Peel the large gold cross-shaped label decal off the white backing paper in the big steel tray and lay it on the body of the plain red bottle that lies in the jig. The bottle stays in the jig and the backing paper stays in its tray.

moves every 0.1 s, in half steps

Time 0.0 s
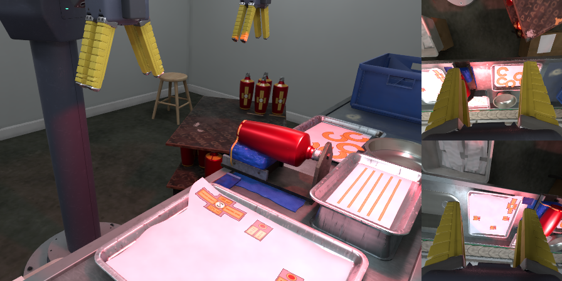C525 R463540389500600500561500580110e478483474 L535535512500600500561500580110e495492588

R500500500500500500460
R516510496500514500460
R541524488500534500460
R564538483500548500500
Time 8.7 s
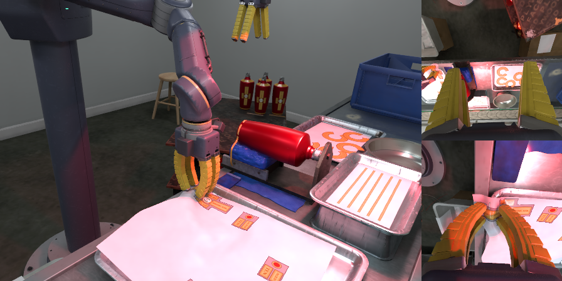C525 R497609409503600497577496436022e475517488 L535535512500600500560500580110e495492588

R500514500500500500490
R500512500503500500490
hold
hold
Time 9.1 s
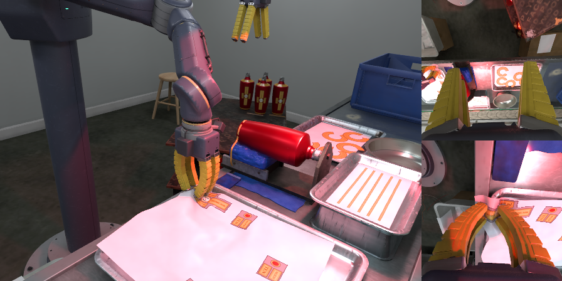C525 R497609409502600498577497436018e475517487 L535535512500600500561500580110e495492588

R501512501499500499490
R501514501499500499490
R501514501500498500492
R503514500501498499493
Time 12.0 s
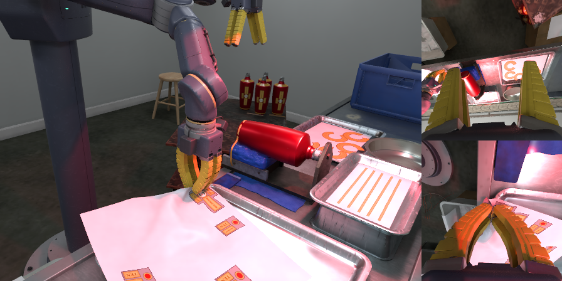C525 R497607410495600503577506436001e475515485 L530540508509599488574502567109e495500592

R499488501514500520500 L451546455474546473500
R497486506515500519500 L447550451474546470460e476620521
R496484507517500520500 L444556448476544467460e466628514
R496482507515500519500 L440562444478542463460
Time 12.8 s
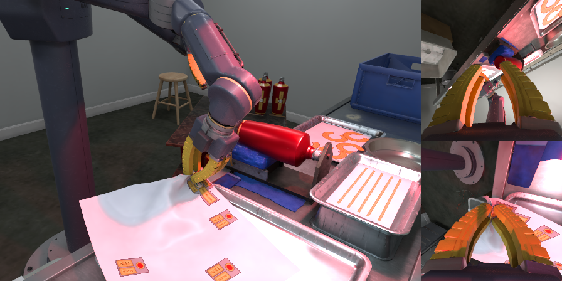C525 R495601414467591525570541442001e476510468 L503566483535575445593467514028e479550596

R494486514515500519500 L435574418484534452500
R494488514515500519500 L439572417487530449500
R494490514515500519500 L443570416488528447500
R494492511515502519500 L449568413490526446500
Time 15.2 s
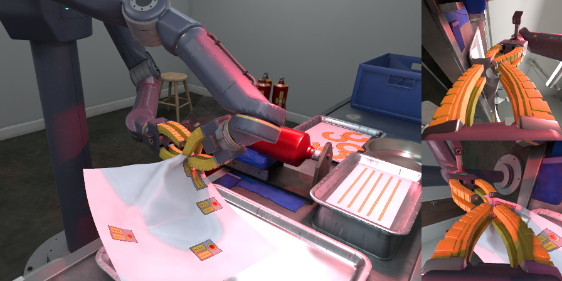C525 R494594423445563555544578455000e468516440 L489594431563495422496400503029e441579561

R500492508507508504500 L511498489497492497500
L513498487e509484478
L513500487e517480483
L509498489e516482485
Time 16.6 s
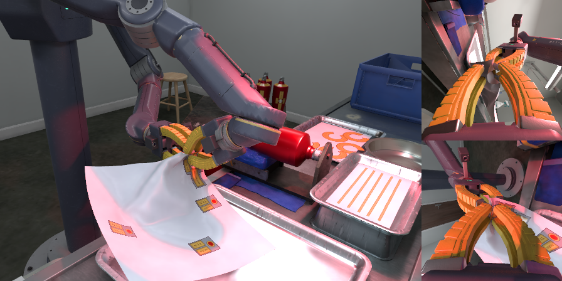C525 R494593424446560559541580455000e466517437 L493593428566492425494400505027e444575554

hold
hold
L503512500
hold
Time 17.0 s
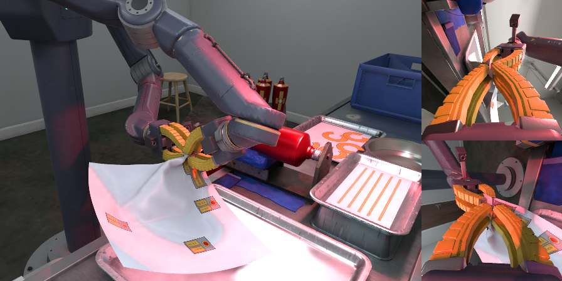C525 R494593424446561559540580455001e466517437 L492593428566492425494400505000e444575555

hold
hold
hold
hold
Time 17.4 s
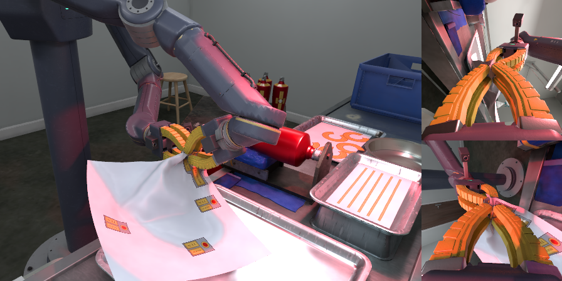C525 R494592424446560559541580455001e466517437 L493594428566493425494400505000e444575554

hold
hold
hold
hold
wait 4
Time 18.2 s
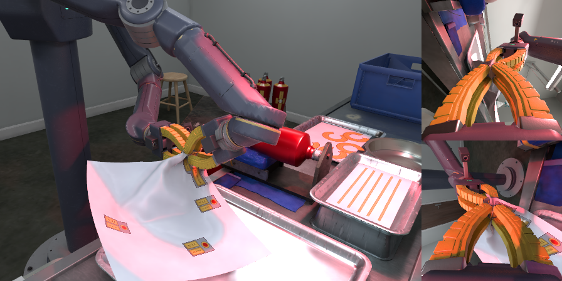C525 R494593424446560559541580455001e466517437 L493594428566493425495400505000e444575555

R501500499499500499500
R504498496497500497500
R506496494496500496500
R506496494496500496500
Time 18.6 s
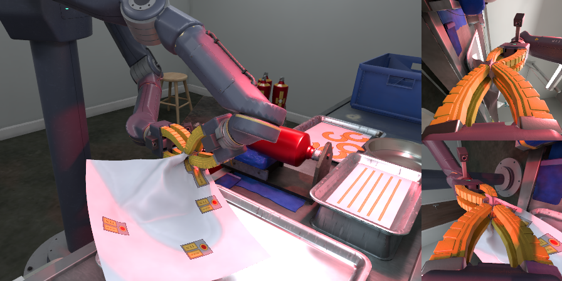C525 R494592423447562558542578454000e467515438 L493594427566493425494400505000e444575554

R507494493494500497500
R507494490494500497500
R507492490494500494500
R509492489494500494500
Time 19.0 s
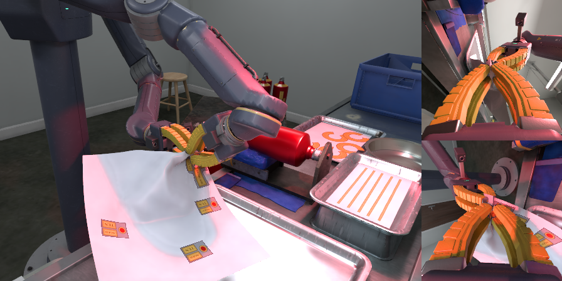C525 R496591422449566555544575451000e469513441 L493593427566493425494400505000e444574554

R509492489494500494500
R509492486494500494500
R510490487494498494500
R512490486492498494500
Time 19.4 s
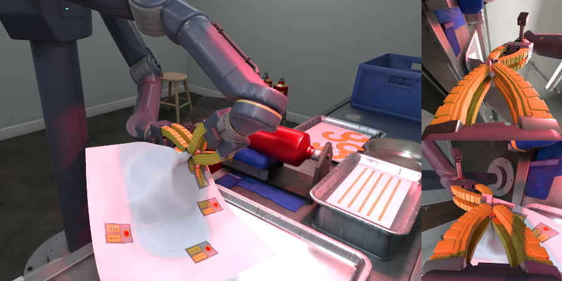C525 R497591421452569553547572449000e470511443 L493593427566493425494400505000e444574553

R510490485492500494500
R512488486494500494500
R510490487494498494500
R509492489493498496500
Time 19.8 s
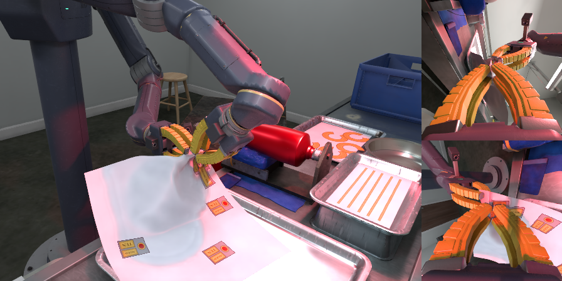C525 R499589418455574549550567445000e471509445 L493594427566493425495400505000e444575554

hold
R503500497499500499500 L500500500
hold
hold
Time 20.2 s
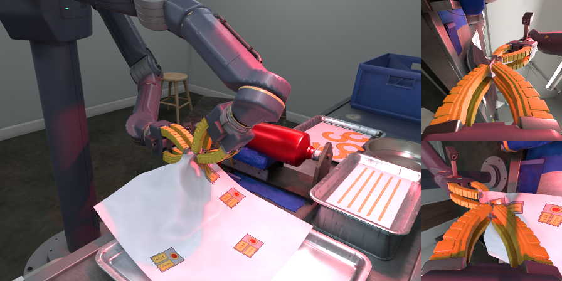C525 R499589418455575548551566444000e471508445 L493594427566493425495400505000e444575555

hold
hold
hold
hold
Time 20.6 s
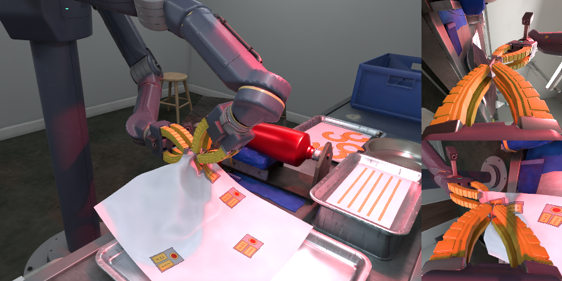C525 R499589418455575548551566444000e471508445 L493594427566493425495400505000e444575555

hold
hold
hold
hold
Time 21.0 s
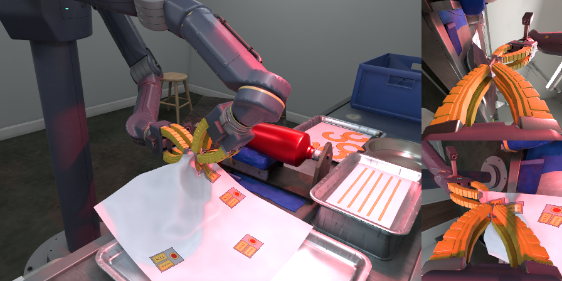C525 R499589418455575548551566444000e471508445 L493594427566493425495400505000e444575555

hold
hold
hold
hold
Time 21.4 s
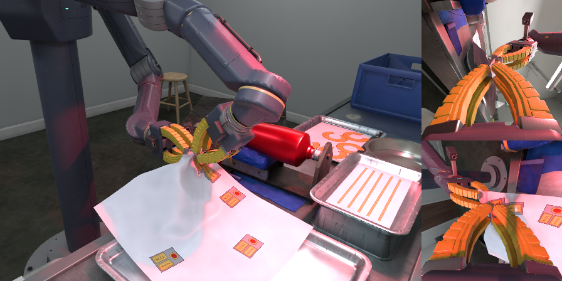C525 R499589418455575548551566444000e471508445 L493594427566493425495400505000e444575555

hold
hold
hold
hold
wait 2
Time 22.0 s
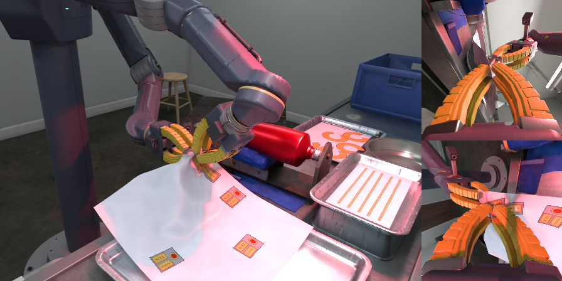C525 R499589418455575548551566444000e471508445 L493594427566493425495400505000e444575554

hold
hold
hold
hold
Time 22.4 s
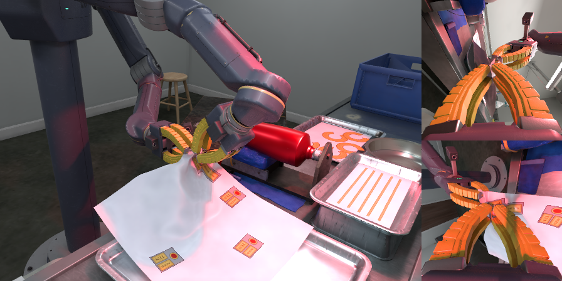C525 R499589418455575548551566444000e471508445 L493594427566493425495400505000e444575554

hold
hold
hold
hold
hold
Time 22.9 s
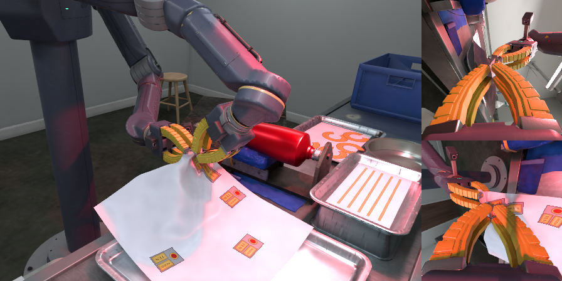C525 R499589418455575548551566444000e471508445 L493594427566493425495400505000e444575554

hold
hold
hold
hold
hold
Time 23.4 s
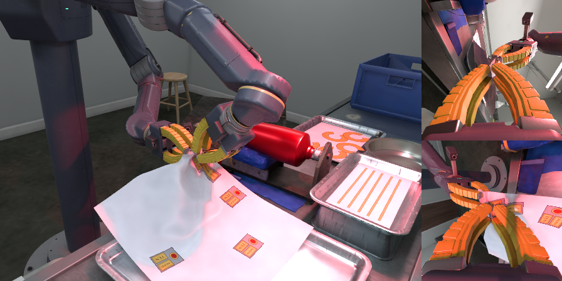C525 R499589418455575548551566444000e471508445 L493594427566493425495400505000e444575554

hold
hold
hold
hold
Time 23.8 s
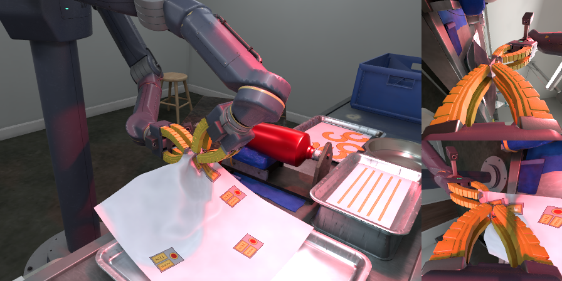C525 R499589418455575548551566444000e471508445 L493594427566493425495400505000e444575554

hold
hold
hold
hold
hold
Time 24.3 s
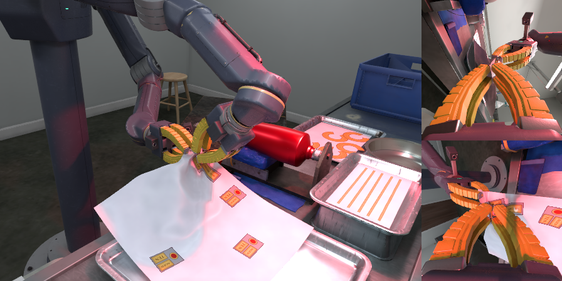C525 R499589418455575548551566444000e471508445 L493594427566493425495400505000e444575555

hold
hold
hold
hold
hold
